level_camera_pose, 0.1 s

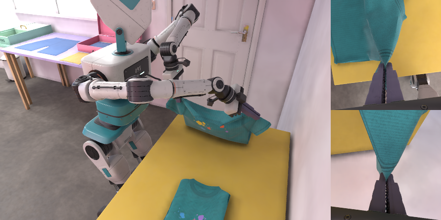R 384 581 847, 78 62 9, 26 -45 85, 3. L 61 595 1021, 21 98 -5, -44 5 -90, 4. Base. Camera 811, -1 54 84, 100 1 0
R596645462578562509526455585003 L515649505521598495456505410004 B500500500

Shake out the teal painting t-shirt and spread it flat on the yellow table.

R593650456578562509526455585005 L513653501521598495456505410006
